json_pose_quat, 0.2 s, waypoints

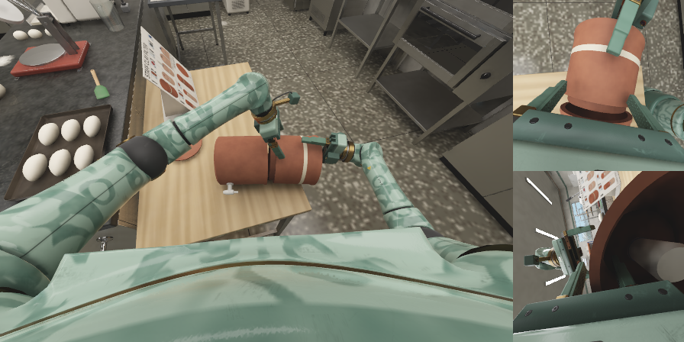R 448 -189 183, 26 96 0, 0 0 -100, 47. L 464 -112 193, -5 -43 -90, -99 11 0, 110. Base. Camera 103 -5 650, 48 -3 -88, -7 -100 0
{"right": {"position": [0.448, -0.189, 0.183], "rotation": [0.701, -0.701, 0.095, -0.094], "gripper": 0.047}, "left": {"position": [0.464, -0.112, 0.193], "rotation": [0.164, 0.650, -0.727, 0.148], "gripper": 0.110}, "base": [0.000, 0.000, 0.000]}

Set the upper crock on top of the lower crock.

{"right": {"position": [0.448, -0.189, 0.182], "rotation": [0.701, -0.701, 0.092, -0.097]}}
